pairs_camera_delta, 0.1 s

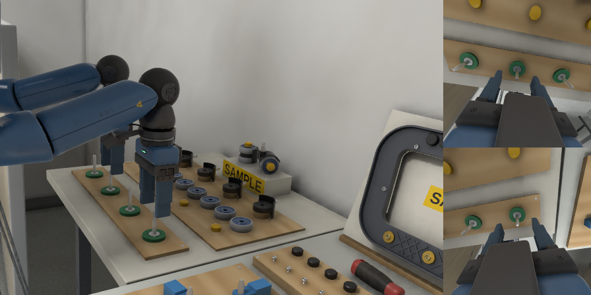R -129 109 866, -7 96 26, 53 26 -81, 61. L -264 42 1079, -7 96 27, 52 26 -81, 62. Base. Camera 417, 7 -96 -27

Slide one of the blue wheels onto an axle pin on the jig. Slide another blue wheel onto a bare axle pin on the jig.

R: position x=+11 y=-15 z=+13 rotation rx=+0.4 ry=-4.8 rz=-1.3 grip=+1 | L: position x=+15 y=-14 z=+9 rotation rx=-0.4 ry=+5.8 rz=+1.6 | base forward=+0 left=+0 turn_left=+0.0
